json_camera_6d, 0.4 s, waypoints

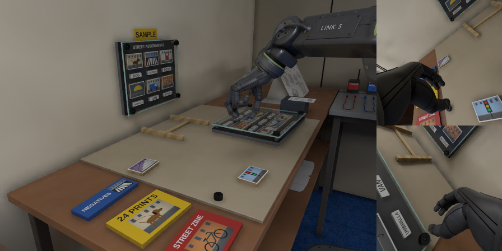R 267 -143 1302, 3 95 32, -97 -6 24, 26, tips 12 20 105, 20 59 105, 5 59 105, -8 34 56, -18 33 50. L 137 -28 669, 2 95 32, 95 8 -30, 25, tips 12 -20 104, 20 -58 106, 5 -59 105, -8 -34 55, -18 -33 50. Base. Camera 394, -2 -95 -32
{"right": {"position": [0.267, -0.143, 1.302], "rotation": [-0.249, 0.319, -0.914, -0.968, -0.056, 0.244], "gripper": 0.026, "thumb": [0.012, 0.020, 0.105], "index": [0.020, 0.059, 0.105], "middle": [0.005, 0.059, 0.105], "ring": [-0.008, 0.034, 0.056], "little": [-0.018, 0.033, 0.050]}, "left": {"position": [0.137, -0.028, 0.669], "rotation": [0.307, -0.313, 0.899, 0.952, 0.081, -0.296], "gripper": 0.025, "thumb": [0.012, -0.020, 0.104], "index": [0.020, -0.058, 0.106], "middle": [0.005, -0.059, 0.105], "ring": [-0.008, -0.034, 0.055], "little": [-0.018, -0.033, 0.050]}, "base": [0.000, 0.000, 0.000]}

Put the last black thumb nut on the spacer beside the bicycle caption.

{"right": {"position": [0.269, -0.143, 1.305], "rotation": [-0.249, 0.317, -0.915, -0.968, -0.057, 0.244], "gripper": 0.026, "thumb": [0.012, 0.020, 0.105], "index": [0.020, 0.059, 0.105], "middle": [0.005, 0.059, 0.105], "ring": [-0.008, 0.034, 0.056], "little": [-0.017, 0.033, 0.049]}, "left": {"position": [0.138, -0.030, 0.671], "rotation": [0.307, -0.310, 0.900, 0.952, 0.082, -0.296], "gripper": 0.025, "thumb": [0.012, -0.020, 0.104], "index": [0.020, -0.058, 0.106], "middle": [0.005, -0.059, 0.105], "ring": [-0.008, -0.034, 0.055], "little": [-0.018, -0.033, 0.050]}, "base": [0.010, 0.024, 0.000]}
